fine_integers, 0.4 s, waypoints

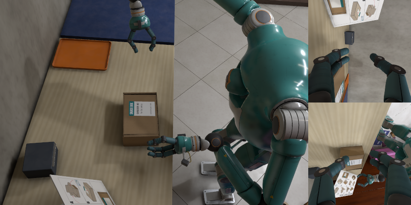R 524 -236 211, -17 45 -87, -98 -13 13, 50, tips 0 -34 146, 12 33 147, -12 33 147. L 485 234 162, 100 8 -6, 6 3 100, 50, tips 0 34 145, 12 -33 147, -12 -33 147. Base. Camera 520 757 1171, -4 -59 -81, -100 0 4
52426,-23591,21146,-21033,19053,6559,5007,0,-3435,14602,1152,3263,14689,-1151,3300,14686,48515,23373,16249,11942,13238,12183,4956,0,3370,14523,1151,-3307,14663,-1152,-3286,14691,0,0,0

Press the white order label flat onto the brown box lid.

done
